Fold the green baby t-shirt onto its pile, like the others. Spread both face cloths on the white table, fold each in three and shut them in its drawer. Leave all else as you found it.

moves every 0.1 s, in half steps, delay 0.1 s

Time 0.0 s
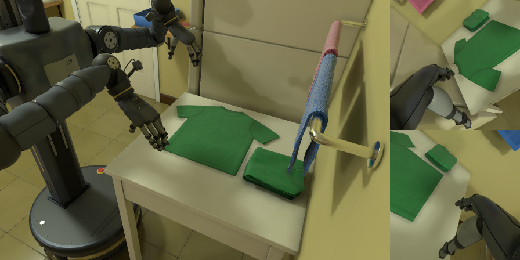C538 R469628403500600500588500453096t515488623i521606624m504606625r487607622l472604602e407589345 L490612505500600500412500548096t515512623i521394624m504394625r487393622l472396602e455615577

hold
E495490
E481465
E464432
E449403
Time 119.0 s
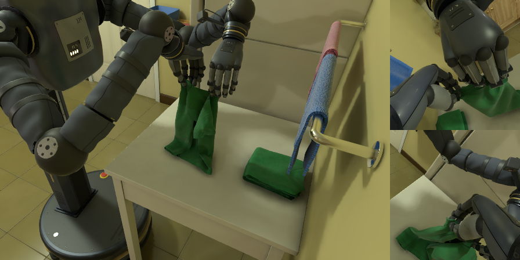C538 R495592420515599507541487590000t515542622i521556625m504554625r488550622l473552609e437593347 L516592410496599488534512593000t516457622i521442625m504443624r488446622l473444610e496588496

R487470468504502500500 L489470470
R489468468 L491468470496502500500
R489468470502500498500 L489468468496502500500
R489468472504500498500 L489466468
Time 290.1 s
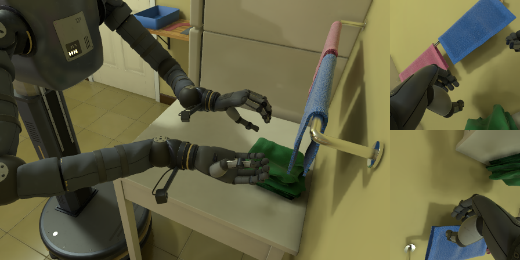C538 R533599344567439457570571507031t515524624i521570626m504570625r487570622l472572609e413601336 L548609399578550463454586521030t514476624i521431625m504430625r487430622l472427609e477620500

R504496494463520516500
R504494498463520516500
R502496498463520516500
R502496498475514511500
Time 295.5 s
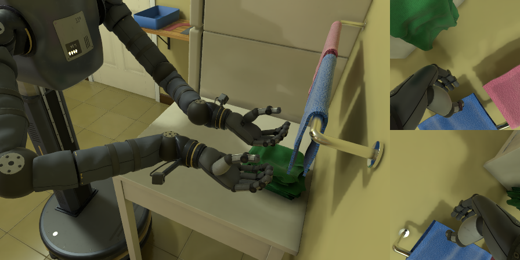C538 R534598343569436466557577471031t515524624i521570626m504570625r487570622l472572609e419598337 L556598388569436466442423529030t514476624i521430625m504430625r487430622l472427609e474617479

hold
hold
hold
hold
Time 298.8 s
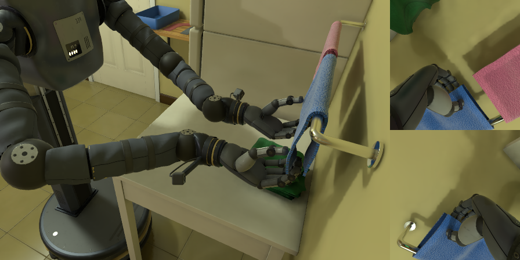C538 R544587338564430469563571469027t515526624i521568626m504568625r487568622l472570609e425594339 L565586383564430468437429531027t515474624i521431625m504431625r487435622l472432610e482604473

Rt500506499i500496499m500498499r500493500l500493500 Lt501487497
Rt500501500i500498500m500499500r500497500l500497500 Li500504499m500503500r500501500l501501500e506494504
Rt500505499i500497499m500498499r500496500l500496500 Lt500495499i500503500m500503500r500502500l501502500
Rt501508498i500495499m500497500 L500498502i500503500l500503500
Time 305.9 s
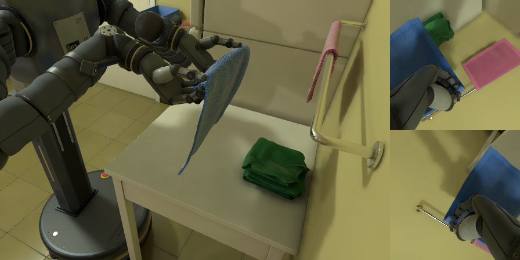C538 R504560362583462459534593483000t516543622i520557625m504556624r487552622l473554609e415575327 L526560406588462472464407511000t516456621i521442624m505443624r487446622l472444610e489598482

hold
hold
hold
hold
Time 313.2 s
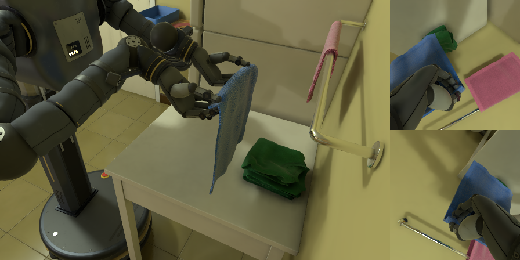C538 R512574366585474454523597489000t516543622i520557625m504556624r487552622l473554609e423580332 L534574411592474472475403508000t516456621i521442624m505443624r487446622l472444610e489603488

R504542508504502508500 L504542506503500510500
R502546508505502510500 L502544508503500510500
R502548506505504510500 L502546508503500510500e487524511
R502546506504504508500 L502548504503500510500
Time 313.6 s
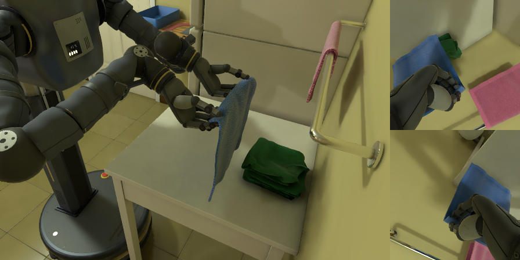C538 R513586367585482451516598492000t516543622i520557625m504556624r487552622l473554609e425585335 L535586412594482471483402506000t516456621i521442624m505443624r487446622l472444610e486608491

R498546504505504510500 L498548502503500510500
R492546504507502510500 L492546504505500510500
R484546509507502510500 L484544509505500510500
R475544513507502510500 L473544513503500510500
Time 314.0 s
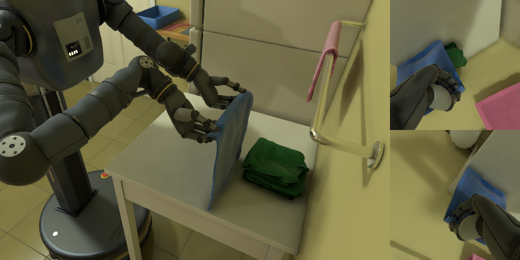C538 R512596368585491449508600496000t516543622i520557625m504556624r487552622l473554609e425589336 L533596413595490471491400503000t516456621i521442624m505443624r487446622l472444610e484612493

R467542518507502510500 L467542516503500512500
R463542518505504510500 L463542516503500512500
R465542518505504510500 L463542516503500510500
R467542518507504510500 L465544518505500512500
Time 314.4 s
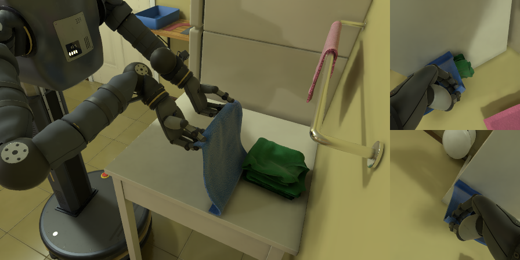C538 R505605372585498447502600499000t516543622i520557625m504556624r487552622l473554609e424592337 L527605416596498471498400501000t516456621i521442624m505443624r487446622l472444610e481616496

R467542518509502510500 L467542518505500512500
R467542518509502510500 L467542516503500512500
R467542516507504512500 L467542516505500512500
R467540518507504512500 L465540516505500512500e475522511
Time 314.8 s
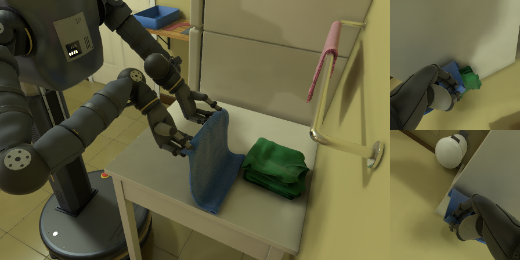C538 R497616376583509445493600505000t516543622i520557625m504556624r487552622l473554609e422597338 L518616420595508470508400498000t516456621i521442624m505443624r487446622l472444610e476622500

R467540518507504510500 L465540516503500512500
R465538518507504510500 L465540516503500512500
R465538518507502510500 L467538518505500512500
R467538518507502510500 L467536518505500512500
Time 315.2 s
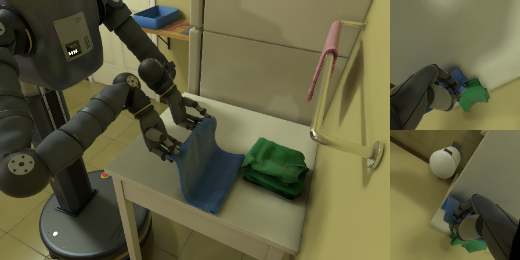C538 R489625380581518444486598511000t516543622i520557625m504556624r487552622l473554609e420602340 L511625424594517471517402495000t516456621i521442624m505443624r487446622l472444610e471626503

R467536518507504512500 L465536518505498512500
R465534518509504512500 L465534516503498512500
R465534518509504510500 L465532516503500512500
R467532518509504510500 L465534516505500514500
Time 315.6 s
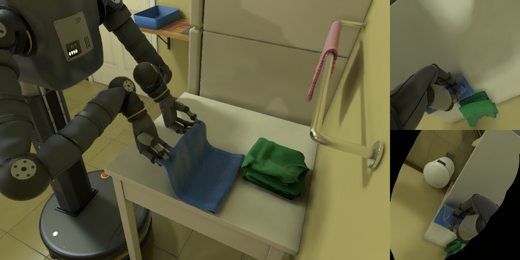C538 R482633384577527443479596517000t516543622i520557625m504556624r487552622l473554609e417606342 L503633428592526472525404493000t516456621i521442624m505443624r487446622l472444610e467629506

R469530518507502510500 L467532516505500512500
R467528516507502510500 L469528516503500512500
R467526516507504510500 L467524518503500512500
R467520516507504510500 L467520518503500510500
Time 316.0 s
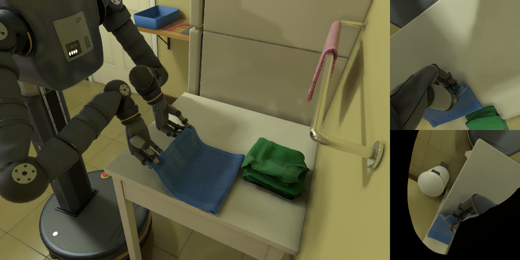C538 R474640387574536443472593522000t516543622i520557625m504556624r487552622l473554609e415610343 L495640431589536472534407490000t516456621i521442624m505443624r487446622l472444610e463632509

R469516516506502508500 L469518516502500508500e478514507
R469514516506502506500 L469514514502500508500e478512507
R469514516504502506500 L469512514502500508500e482508507
R469512516504502506500 L471510514502500506500
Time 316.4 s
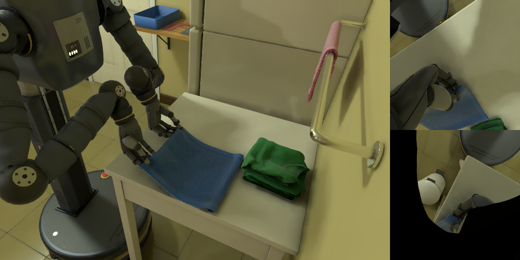C538 R467643391571542443468591527000t516543622i520557625m504556624r487552622l473554609e413613344 L488643434587541473540409488000t516456621i521442624m505443624r487446622l472444610e458634511

R471510514 L471510514502500506500
R473506513502500504500 L473508513502500504500
R475506513504500504500 L473506513502500504500
R477504511504502504500 L475504511502500504500
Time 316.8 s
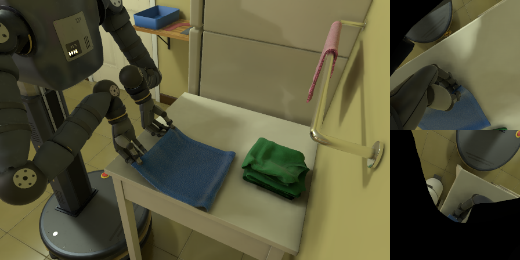C538 R461645394569545444465589529000t516543622i520557625m504556624r487552622l473554609e411615345 L482646437585545473543411487000t516456621i521442624m505443624r487446622l472444610e456636513

R478504509502502504500 L478504509500500504500
R486502507 L488502507
hold
hold
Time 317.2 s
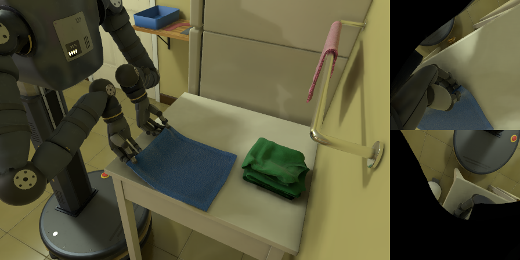C538 R458646395568547444464588530000t516543622i520557625m504556624r487552622l473554609e410616346 L479646439585546474544411487000t516456621i521442624m505443624r487446622l472444610e454636514

hold
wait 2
R500500504 L498500506
R499502510500498500500 L499502512502502502500
R497502510 L499502514502504502500
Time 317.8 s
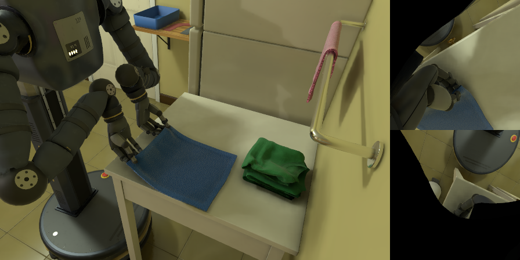C538 R458646396568547444464588530000t516543622i520557625m504556624r487552622l473554609e411616347 L479646440584547473545412486000t516456621i521442624m505443624r487446622l472444610e454636515

R496502508 L499500512500504500500
R496500506 L499500510t500496499
R496500506t500506498i500493498 L498500508500502500500
Rt500505498 L496500506
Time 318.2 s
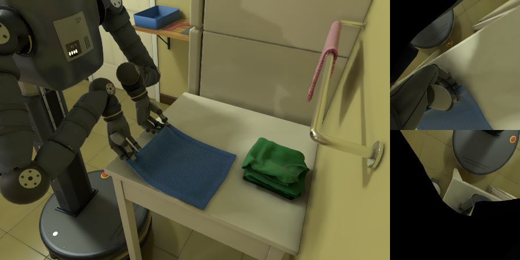C538 R457646398569547444464588530000t516543622i520557625m504556624r487552622l473554609e411617348 L479646442584547472545412485000t516456621i521442624m505443624r487446622l472444610e454636518

R496500504498500500500i500494498m500499500 L496500504500502500500
Rt500502499i500496498m500500501r500502500l500502500 L496500504t500499500i499504499m500501500r500499500l500498500
R496498502t499495501i500501499m500504500r500507500l500506500 L498498504500502498500t499507502i500499500m500498500r500495500l500494500
R496498502500500498500t499490502i500504500m500506501r500507499l500505499 L498498502t499512503i500497501m499496501r500492500
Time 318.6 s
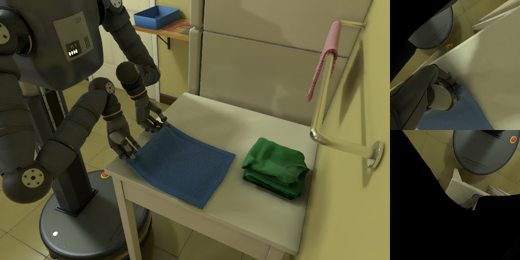C538 R456646398569547444464589529001t516542622i521557625m504557625r487554622l473556609e412618349 L478646443583547470544412484000t516457622i521441625m504442625r487444622l472442610e454635519

R496498502t499489502i500505500r500508500l500506500 L496498502t499514503i500495501m499494501r500492500l500494500
R496498502t500490502i500507501m500505501r500507500l500507500 L496498502t499511502i500495501m500495501r500494500l500494500
R496498504r500506500l500507500 L496498502500502498500t500505500r500496500
R494498504498500498500t500496500i500504500m500504500r500504500l500506500e508496502 L492498504t500503500i500497500m500497500r500497500l500496500
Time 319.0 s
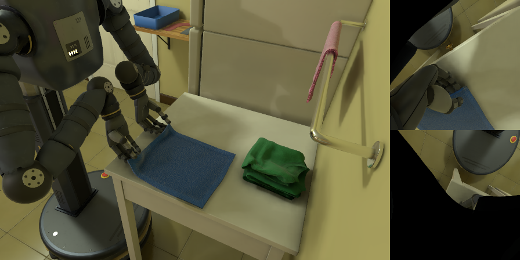C538 R456646399569546444465589529019t515530625i521564625m504563626r487564622l473565609e412618349 L477646443583546469543411484019t515471625i521436626m504436626r487436622l472434610e454635520

R490498505r500503500l500504500e518488497 L490498505500502498500r500497500l500497500
R488498507498500498500t500498500i500502500m500503500r500502500l500503500e526480495 L488498507498502498500t500502500i500498500m500498500
R488500507498500498500t500498500i500502500m500502500r500503500l500503500e530476494 L486498507498502496500t500503500i500498500m500498500r500497500l500497500
R486498509498500498500t500498500m500502500e534474496 L486498509i500498500m500498500r500498500
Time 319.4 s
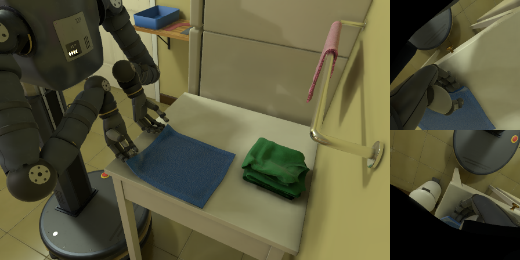C538 R453645400570544443466590527025t515527625i521567625m504567626r487567622l473569609e417614348 L475645445584544468541410484024t515473624i521434626m504434626r487433622l472431610e453635522

R484498509498500498500t500498500i500502500m500502500r500502500e538472498 L486500509500500498500t500502500i500498500m500498500
R486498509498500496500e542468502 L486498507498502496500
R488498509498500496500t500498500i500502500r500501500l500501500e546464506 L486496507498502494500t500502500i500498500m500498500r500499500l500498500
R487496511498500496500i500501500m500501500e553462511 L488496509498502494500
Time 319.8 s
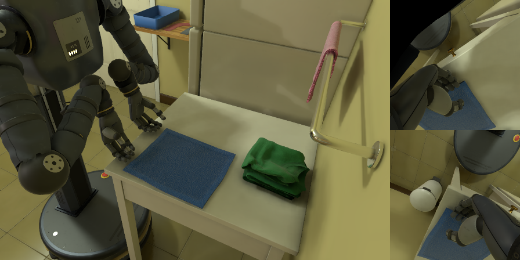C538 R451645402571541443468591526028t515525624i521568625m504569626r487569622l473570609e423609349 L472645446585542467539409485027t515474624i521432626m504432626r487431622l472430610e452635523

R486494509496500496500i500501500m500501500r500501500l500502500e557458517 L489496511498502494500r500498500
R488494509496500496500r500501500e557456523 L489494511498500494500
R490494509496500496500e553460525 L487494511498500496500
R492496504e531476518 L492494506
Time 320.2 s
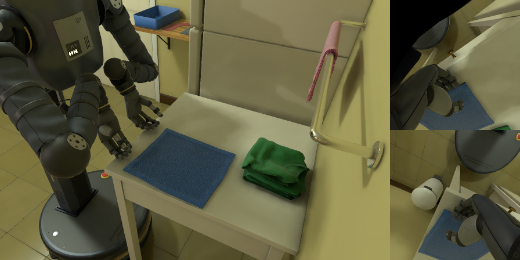C538 R448644404573536442472593523030t515524624i521569625m504570626r487570622l473572609e438598354 L469644449586537465534407486030t515476624i521430626m504430626r487429622l472428610e451635527

Re510490507 L498498502500502498500
hold
hold
R514492493e508476494 L510492497500498498500
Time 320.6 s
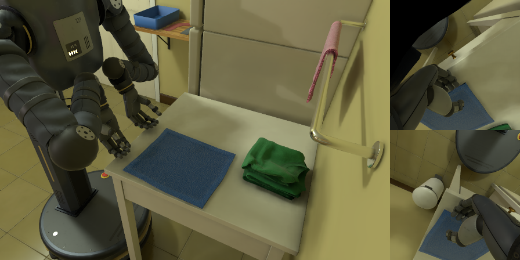C538 R447643404573536441472593523030t515524624i521570625m504570626r487570622l473572609e440597354 L469643449586536464533407486030t515476624i521430626m504430626r487429622l472428610e451635527

R525484487e515452489 L520482495498498494500
R535480482e519436485 L526478491498498492500
R539476482500500498500e517432483 L530476490496496492500
R543472480e505440478 L534472490495496490500
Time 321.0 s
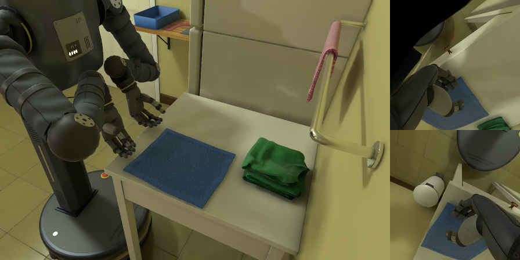C538 R454639401573535441473594522030t515524624i521570625m504570626r487570622l473572609e443584351 L474639447589531466529405489030t515476624i521430626m504430626r487429622l472428610e454635525

R545470480498498496500 L536470492495496488500
R549466481493494490500 L540470492495496484500
R553460485489492485500 L544468490495496482500
R556458491485490481500 L548468490493496480500e520490497
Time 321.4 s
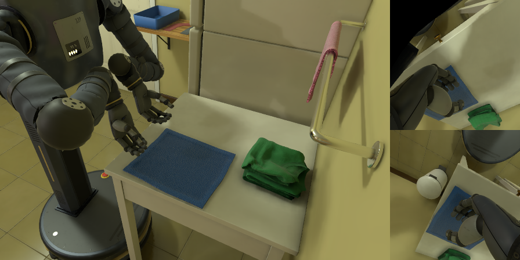C538 R465631397577528443478596517030t515524624i521570625m504570626r487570622l473572609e443575348 L483631445593520468518402493030t515476624i521430626m504430626r487429622l472428610e459632523

R556458493485490481500 L550468491493496478500e518490499
R558460495485490479500 L550468493493496476500
R556462495485490479500 L548468491493496476500
R554468493487490479500 L548470491493496478500
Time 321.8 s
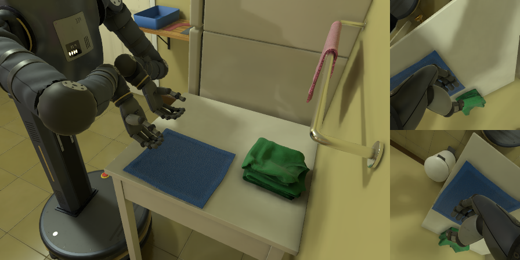C538 R477623396584511446491599506030t515524624i521570625m504570626r487570622l473572609e445569349 L493625444595504470504400498030t515476624i521430626m504430626r487429622l472428610e463630523

R552472495487490477500 L548472493493496478500
R548474497487492477500 L546472494495496480500
R544476498489492479500 L544476496495496480500
R540478498491492480500 L540478496495496482500
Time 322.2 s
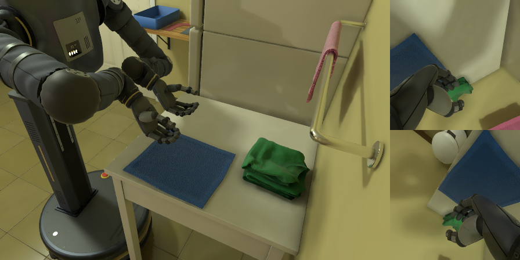C538 R488616395587491451508600496030t515524624i521570625m504570626r487570622l473572609e447564351 L503618442596488473488401503030t515476624i521430626m504430626r487429622l472428610e467627523

R536482498491492484500e502496502 L536480496495498484500e508492502
R532486498491494486500e502500502 L532482496495498486500e510490505
R526490499493494488500 L526488499497498490500
R514494501496496492500 L516492499498498494500
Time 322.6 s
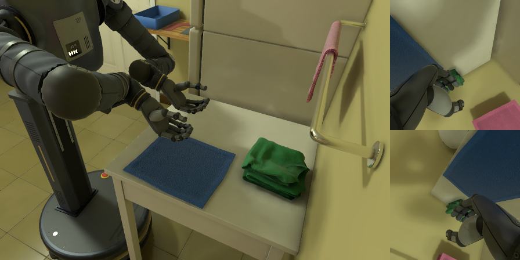C538 R496612395587478457520598490030t515524624i521570625m504570626r487570622l473572609e448563352 L511613442594476476477403506030t515476624i521430626m504430626r487429622l472428610e470625524

hold
hold
hold
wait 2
Le472524497
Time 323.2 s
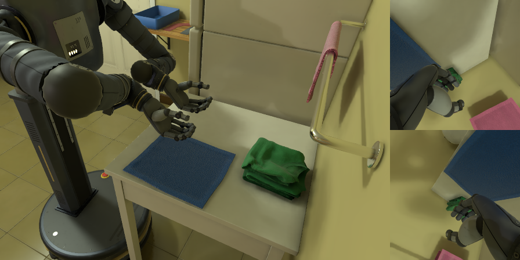C538 R497611395587475458522597489030t515524624i521570625m504570626r487570622l473572609e448562352 L512612442594474477475403506030t515476624i521430626m504430626r487429622l472428610e471624524

Le441546491
L498500500e427550486
Le425546482
Le421544476
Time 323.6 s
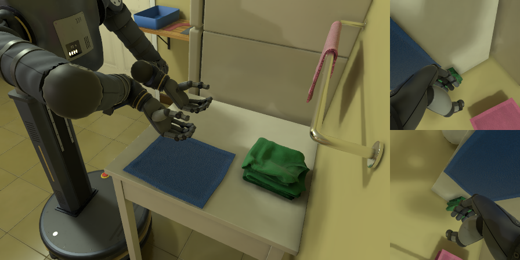C538 R497611395587475458522597489030t515524624i521570625m504570626r487570622l473572609e448562352 L512612442594475477475403506030t515476624i521430626m504430626r487429622l472428610e456634521

Le418540472
L498500498e416534466
Le420528464
L498500500e449516479
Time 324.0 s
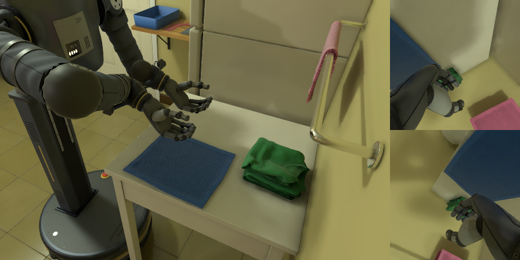C538 R497611395587475458522597489030t515524624i521570625m504570626r487570622l473572609e448562352 L512612441594475477475403506030t515476624i521430626m504430626r487429622l472428610e439641513

Le482506495
hold
hold
L500500500
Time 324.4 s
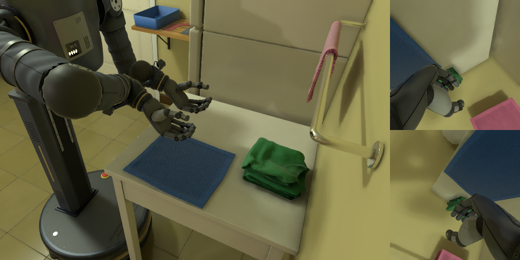C538 R497611395587475458522597489030t515524624i521570625m504570626r487570622l473572609e448562352 L512613442594474477475403506030t515476624i521430626m504430626r487429622l472428610e436642512

R504498500 L504498500500500498500
R516496499500498496500 L516494499500500496500e531494510
R528492501498498494500 L530490500500500494500e549488515
R536490502496498492500 L540488500498498492500e543488510
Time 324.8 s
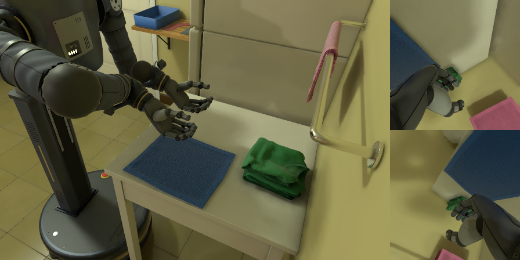C538 R499610395587473459524596489030t515524624i521570625m504570626r487570622l473572609e449562353 L514611441593472477473404506030t515476624i521430626m504430626r487429622l472428610e442641514

R540488502495496490500 L544486500497498490500e530490502
R542486500495494490500 L548482499497498488500e522492497
R546486502495494490500 L552482499497498488500e516494491
R552486503495494488500 L556484501497498488500e520494493
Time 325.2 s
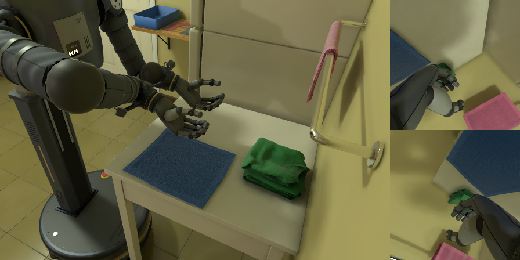C538 R508607395586466463531594487030t515524624i521570625m504570626r487570622l473572609e450560354 L525608442591464479465407508030t515476624i521430626m504430626r487429622l472428610e447639513

R556486505495494486500 L560484503497498486500e528490497
R560486505495494486500 L564484503497498486500e532488498
R560488505495494486500 L566484503497498486500
R562488505493492486500 L568486504497498486500
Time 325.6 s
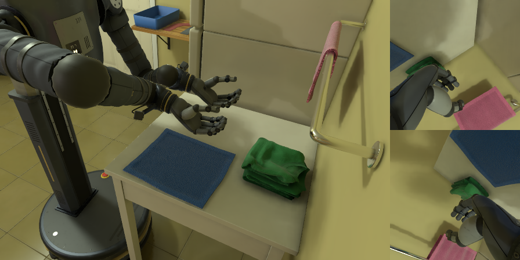C538 R519604396584457467540590485030t515524624i521570625m504570626r487570622l473572609e451559357 L536604442588456481457410509030t515476624i521430626m504430626r487429622l472428610e452637513

R562490505493492486500 L570488504497498486500
R564490507495494488500e507528512 L570490504497498486500e518492497
R565492509497496490500e502546506 L570490506497498490500e532482492
R563492509498496492500e500552508 L568490506498500492500e538478496
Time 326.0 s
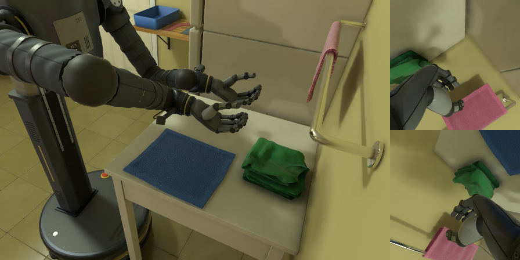C538 R535601398580446473551584483030t515524624i521570625m504570626r487570622l473572609e454565361 L554601443582445484446416510030t515476624i521430626m504430626r487429622l472428610e461633511

R561492509496498492500e503546514 L567490509500500492500
R559494509496498494500 L565494509500500494500
R557494509498498494500 L562494507500500494500
R553494509498498494500 L558494507498500494500
